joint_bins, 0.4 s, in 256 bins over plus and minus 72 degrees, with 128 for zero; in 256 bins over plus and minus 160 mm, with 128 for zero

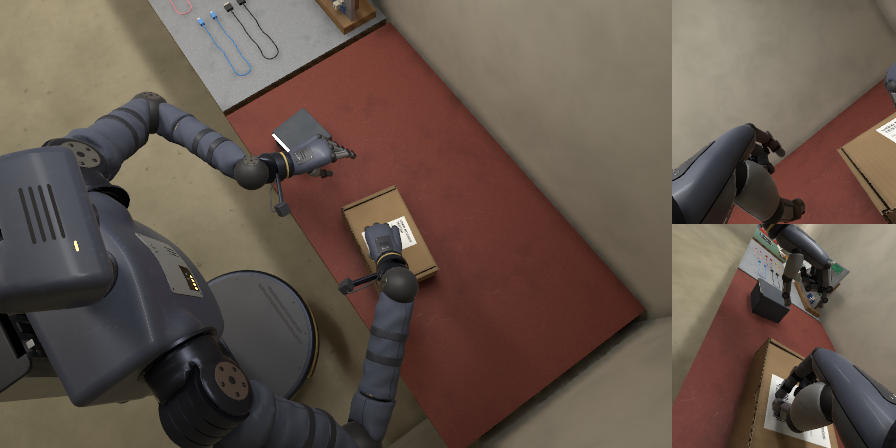R joints 23 41 -34 110 67 -60 -28, 475 -121 84, 8 15 -98, 43 89 17, 0, tips 15 39 123, 17 51 124, 6 44 74, -10 40 66, -21 39 59. L joints 37 40 -68 124 -17 -65 72, 522 66 156, 56 -14 -82, -80 20 -57, 40, tips 14 -9 125, 15 -84 125, 6 -44 74, -10 -41 66, -21 -39 59. Torso joints 715. Base. Camera 263 -318 1115, 16 27 -95, 80 -60 -4

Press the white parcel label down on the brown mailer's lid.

129 129 129 130 129 126 130 0 126 118 132 126 139 132 128 127 130 127 128 130 129 128 130 128 128 128 128 128 128 128 106 128 128 128 128 128 128 128 128 128 128 128 128 128 128 128 128 128 128 128
